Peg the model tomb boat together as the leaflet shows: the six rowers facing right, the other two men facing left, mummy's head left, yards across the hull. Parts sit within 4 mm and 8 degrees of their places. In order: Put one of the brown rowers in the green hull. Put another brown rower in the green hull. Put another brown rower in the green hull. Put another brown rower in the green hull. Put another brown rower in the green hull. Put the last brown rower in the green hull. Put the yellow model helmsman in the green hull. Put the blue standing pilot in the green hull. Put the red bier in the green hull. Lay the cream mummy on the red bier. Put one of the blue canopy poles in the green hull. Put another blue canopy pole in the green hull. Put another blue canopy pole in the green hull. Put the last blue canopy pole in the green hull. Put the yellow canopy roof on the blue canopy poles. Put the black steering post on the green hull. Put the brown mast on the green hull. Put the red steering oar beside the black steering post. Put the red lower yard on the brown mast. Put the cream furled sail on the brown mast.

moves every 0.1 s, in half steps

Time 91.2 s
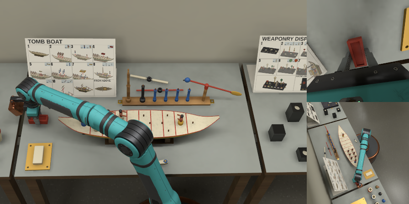C554 R379920531501600500501500400037

R502496498500500502490
R502494498500500502490
R502488498500502500490
R504480500
R510470500500500500500
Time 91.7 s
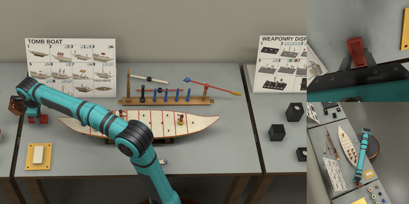C554 R379919531501600500501500400037

R522460502
R548444504
R576432509
R600422513
R614418515
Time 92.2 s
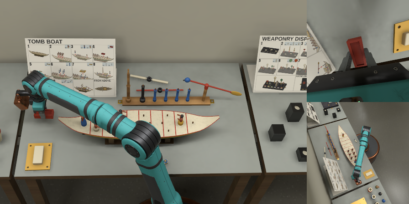C554 R389908533501600500501500400037

R618418515
R622420515
R622420515
R624420515
R624422513500498500500
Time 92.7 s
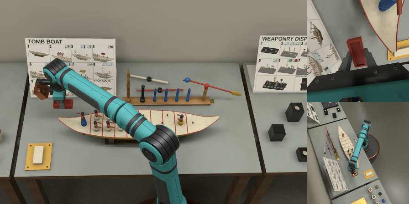C554 R413892536500600500501500400037

R626426511
R630432508
R632438504
R636446497
R638454491
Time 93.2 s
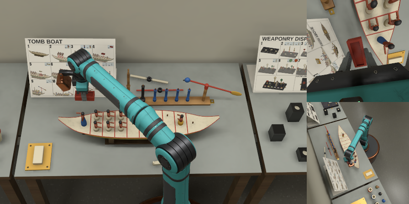C554 R439879538500600500502500400037

R640466485
R642474479
R643486473500498498500
R643494469
R641504463
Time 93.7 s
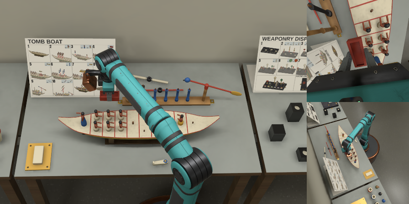C554 R467875534500600500503500400037

R637514458
R635520454
R634524452
R634528450
R632530450
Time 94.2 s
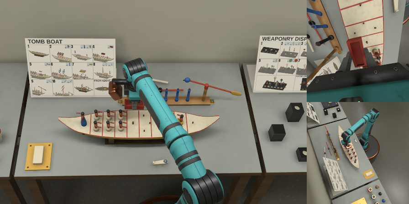C554 R495879525500600500503500400037

R625538454
R611544457500498500500
R585550467
R559552476
R532544487
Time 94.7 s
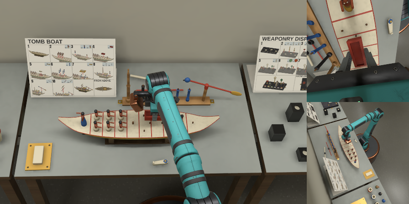C554 R515888518499600500504500400037

R516532495
R506518498
R502510498
R500504498
hold
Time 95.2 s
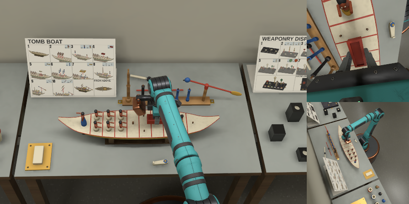C554 R517893517500600500504500400037

hold
hold
hold
R500498498
R498500498
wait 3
R500504498502500498500
R502512498
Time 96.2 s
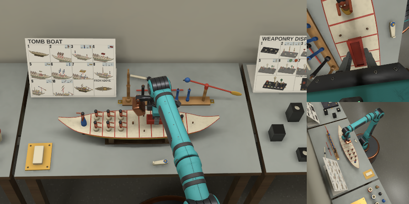C554 R517893517500600500504500400037

R502518498
R502520498
R502520498500500498500
R500520498
R500516498
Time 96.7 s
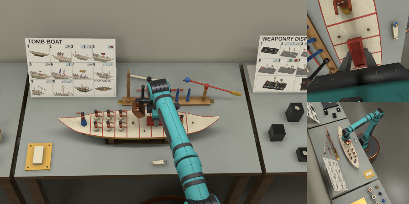C554 R517897517501600500504500400037

R500510498500500500515
hold
hold
hold
R500496498
R500486498
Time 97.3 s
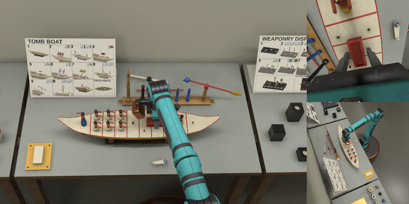C554 R517899517501600500504500400052

R500474498
R500468498
R502466494
R505464478500498500500
R507462462500496500492
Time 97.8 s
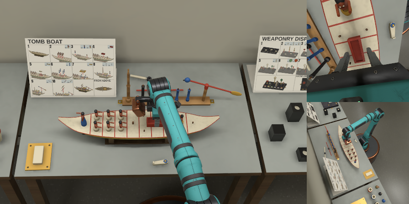C554 R517893516501600500504500400052

R510466448500494500500
R511474444
R511484449500496500500
R509492454
R512502443500496500500
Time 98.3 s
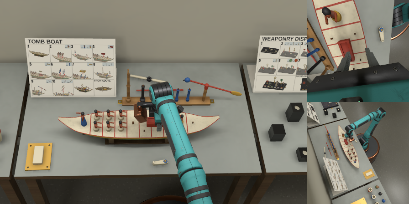C554 R519889506501600501507501400044

R513512425500494502500
R517528411500492502500
R518540411500492502500
R515544427
R510540447500496500500
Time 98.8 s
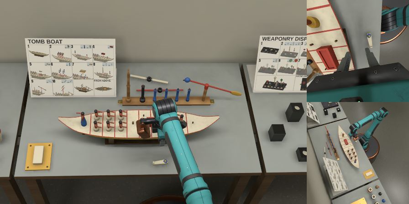C554 R523895490500600501512501401044

R507534461
R506532466500496500500
R509544459500496500500
R510556451500494500500
R509562451500494500500
